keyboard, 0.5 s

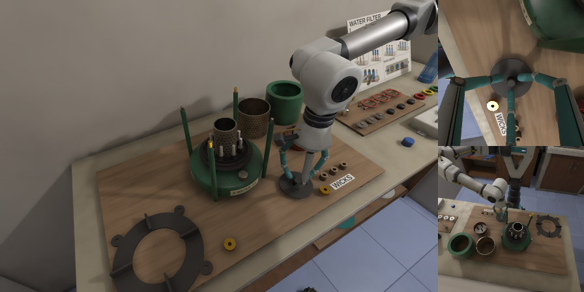R 191 479 360, 0 100 0, 26 0 97, 30, tips 0 -22 199, 18 11 199, -19 11 199. Camera 1322, -3 69 72, 100 5 0

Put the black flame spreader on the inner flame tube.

> f1 x9 thumb 0 5 0 index -4 -3 0 middle 3 -2 0
